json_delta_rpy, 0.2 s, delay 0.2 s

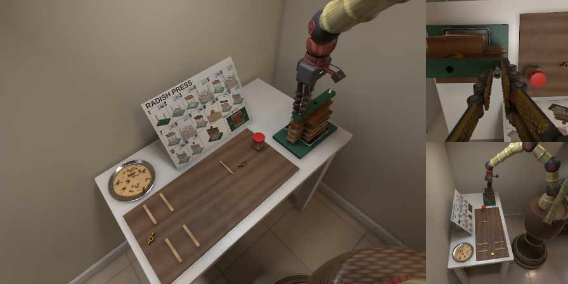R 650 68 220, 0 1 -100, -63 78 0, 14. Camera 47 335 801, 62 6 -78, -1 -100 -8

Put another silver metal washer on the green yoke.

{"arm": {"position": {"x": 0.2, "y": 0.1, "z": -1.1}, "grip": 0.08}}
